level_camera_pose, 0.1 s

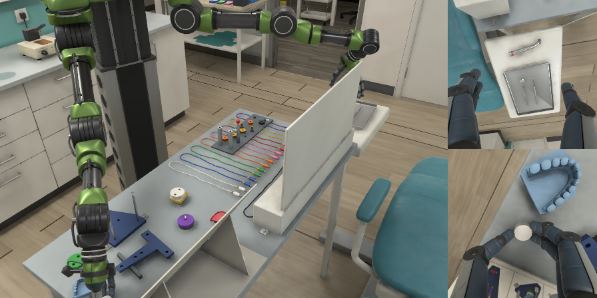R -340 892 640, 0 100 0, -6 0 100, 24, tips 0 -21 145, 12 20 146, -12 20 147. L 504 734 1554, -1 100 0, -63 -1 77, 126, tips 0 75 145, 12 -74 147, -12 -74 147. Base. Camera 909, -2 55 83, 100 3 0
R415723410500600500494500600024t500500500i500500500m500500500 L626684638499600500437499577126t500500500i500500500m500500500 B500500500

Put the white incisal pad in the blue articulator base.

R415723410500600500494500600007t500512496i500491497m500491497
